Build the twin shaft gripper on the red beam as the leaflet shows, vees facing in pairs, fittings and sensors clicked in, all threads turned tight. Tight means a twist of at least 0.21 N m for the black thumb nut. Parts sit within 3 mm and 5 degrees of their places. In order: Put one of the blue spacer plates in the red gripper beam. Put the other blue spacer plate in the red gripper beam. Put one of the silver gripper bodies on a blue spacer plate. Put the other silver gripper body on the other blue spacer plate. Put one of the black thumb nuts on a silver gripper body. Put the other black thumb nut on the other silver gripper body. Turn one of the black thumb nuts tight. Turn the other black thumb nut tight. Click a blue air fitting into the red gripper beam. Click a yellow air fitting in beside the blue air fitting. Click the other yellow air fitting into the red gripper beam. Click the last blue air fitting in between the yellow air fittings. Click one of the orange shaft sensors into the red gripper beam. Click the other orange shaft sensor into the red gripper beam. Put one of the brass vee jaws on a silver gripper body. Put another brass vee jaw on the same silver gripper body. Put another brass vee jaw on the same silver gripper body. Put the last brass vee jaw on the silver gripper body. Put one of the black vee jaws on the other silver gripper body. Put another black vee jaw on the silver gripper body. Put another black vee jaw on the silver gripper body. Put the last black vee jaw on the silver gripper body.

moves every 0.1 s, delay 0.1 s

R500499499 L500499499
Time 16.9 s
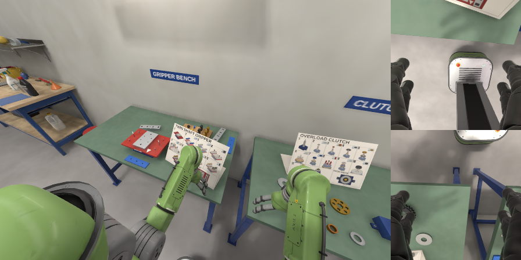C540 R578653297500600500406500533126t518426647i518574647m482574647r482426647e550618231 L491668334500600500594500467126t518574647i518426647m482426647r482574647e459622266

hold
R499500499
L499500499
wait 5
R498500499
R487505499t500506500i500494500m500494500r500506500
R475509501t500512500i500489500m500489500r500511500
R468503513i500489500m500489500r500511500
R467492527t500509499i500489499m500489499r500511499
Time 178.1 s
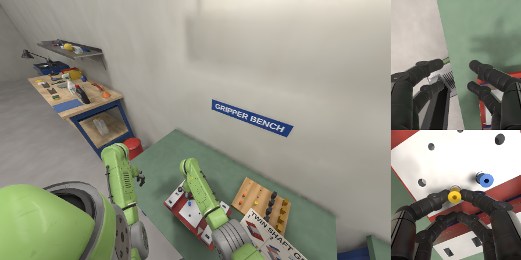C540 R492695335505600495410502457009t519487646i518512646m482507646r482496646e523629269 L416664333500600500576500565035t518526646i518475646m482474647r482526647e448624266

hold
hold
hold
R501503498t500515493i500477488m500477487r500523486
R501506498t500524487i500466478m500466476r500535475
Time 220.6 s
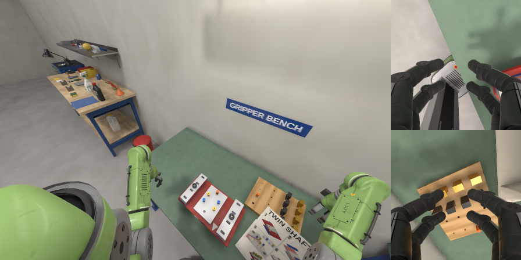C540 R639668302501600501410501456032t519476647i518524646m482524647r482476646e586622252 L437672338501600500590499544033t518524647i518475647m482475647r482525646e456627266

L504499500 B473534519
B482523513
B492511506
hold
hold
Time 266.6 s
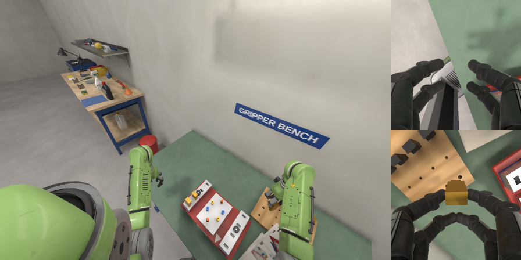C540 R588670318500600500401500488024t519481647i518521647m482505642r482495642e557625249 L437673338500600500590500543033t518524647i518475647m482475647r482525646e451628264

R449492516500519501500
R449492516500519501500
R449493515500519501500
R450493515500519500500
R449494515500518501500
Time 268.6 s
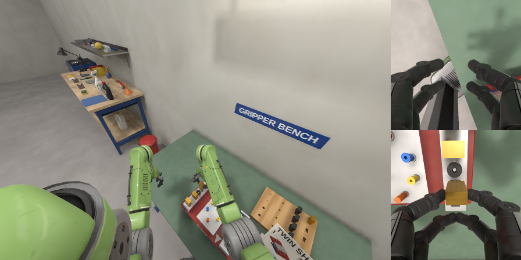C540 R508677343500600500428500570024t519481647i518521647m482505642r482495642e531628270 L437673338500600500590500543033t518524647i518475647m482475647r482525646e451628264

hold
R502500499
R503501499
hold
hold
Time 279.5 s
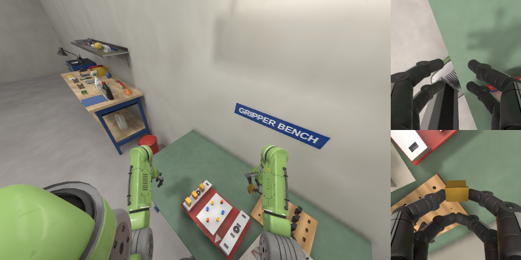C540 R568666335501600500469500595023t519482646i518521646m482504641r482495641e554628263 L437673338500600500590500543033t518524647i518475647m482475647r482525646e451628264

R450495516500482501500
R450496516500482500500
R451497516501482500500
R450498516501482501500
R450500516500485501500e481490516
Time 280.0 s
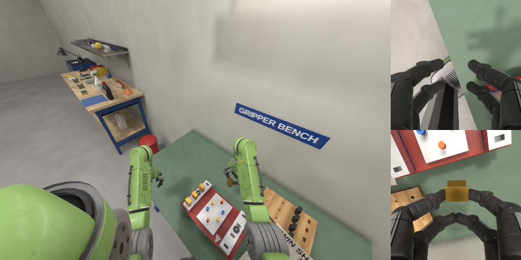C540 R543665344501600500442501581023t519482646i518521646m482504641r482495641e544625271 L437673338500600500590500543033t518524647i518475647m482475647r482525646e451628264

R451503515500488501500
R454510514501491501500
R460516513501495501500
R475521508501498501500
R490522503
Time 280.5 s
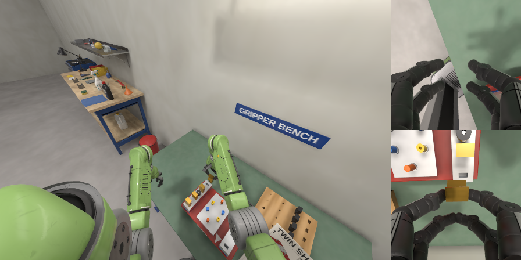C540 R518672352501600499428501569023t519482646i518521646m482504641r482495641e534622278 L438673338500600500590500543033t518524647i518475647m482475647r482525646e452628264

R499514499
hold
hold
hold
hold
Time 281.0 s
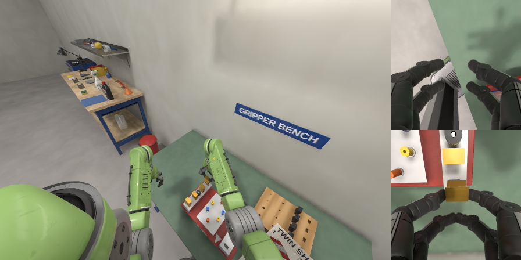C540 R517676353500600500428500570023t519482646i518521646m482504641r482495641e534623278 L437673338500600500590500543033t518524647i518475647m482475647r482525646e451628264

hold
R502499499
R503499498
hold
hold
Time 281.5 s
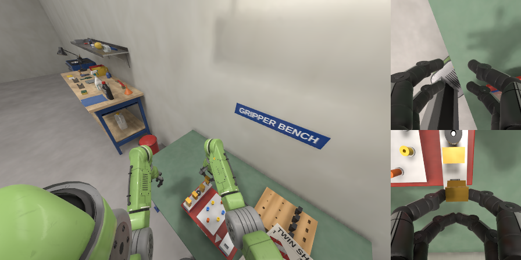C540 R518676353500600500428500570023t519482646i518521646m482504641r482495641e534624277 L438673338500600500590500543033t518524647i518475647m482475647r482525646e451628264

hold
hold
hold
R501501498
R502503498500499501500
R502504498
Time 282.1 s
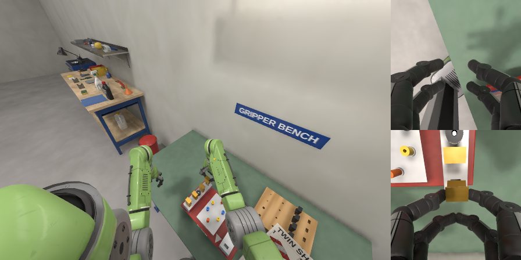C540 R518677352500600500428500569023t519482646i518521646m482504641r482495641e534624277 L438673338500600500590500543033t518524647i518475647m482475647r482525646e451628264

R501504498
R500503498
R500503498500500500500
R500504499
R501504499
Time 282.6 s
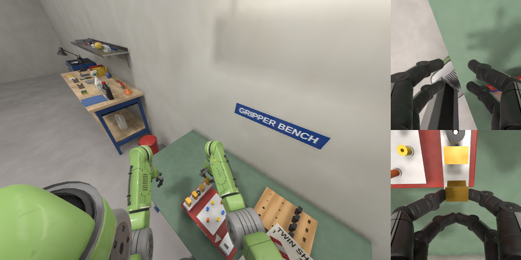C540 R518680352500600500428500569023t519482646i518521646m482504641r482495641e534625277 L437673338500600500590500543033t518524647i518475647m482475647r482525646e451628264

R501503499
R501503498
R500504498
R500503498
hold
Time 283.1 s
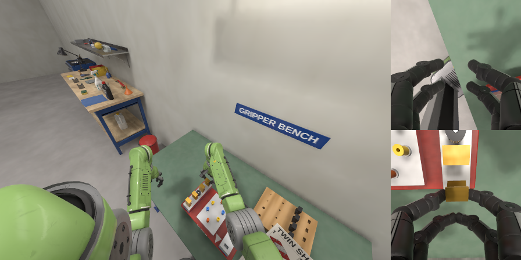C540 R518683352500600500428500569023t519482646i518521646m482504641r482495641e534626277 L437673338500600500590500543033t518524647i518475647m482475647r482525646e451628264

hold
R501500499t500516493i501475490m500485492r500515492
R501499499500501500500t500499500i500499500m500499500r500501500
Ri500501500m500501500r500499500
R501499498500500500500t500499500i500501500m500501500r500499500
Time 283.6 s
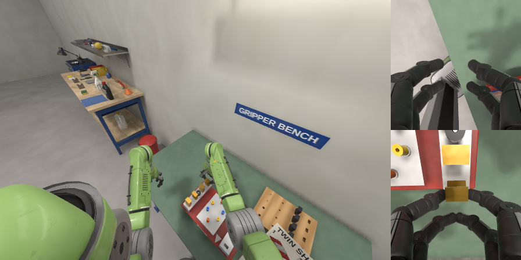C540 R518683353500600500428500570028t519480646i518523647m482506642r482493642e535625277 L437673338500600500590500543033t518524647i518475647m482475647r482525646e451628264

Rt500499500i500502500m500501500r500499500
R501497499t500498500i500502500m500502500r500498500
R501488499t500491500i500508500m500515502r500486502
R503478497t500490500i500509500m500519503r500482503
R516473492500499500500t500493500i500506500m500518503r500482503
R531473488500496500500i500501500m500512502r500488502
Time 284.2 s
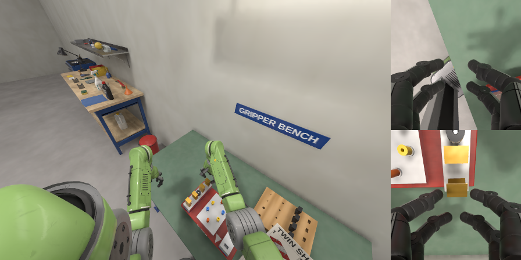C540 R521675351500600500428499569046t519470646i518532647m482523645r482477645e536625276 L438673338501600500590500543033t518524647i518475647m482475647r482525646e452628264

R543481484500491500500i500498500
R549491481499486500500m500504501r500496501
R551498480499481499500
R551501481499479499500
R551504481499478499500
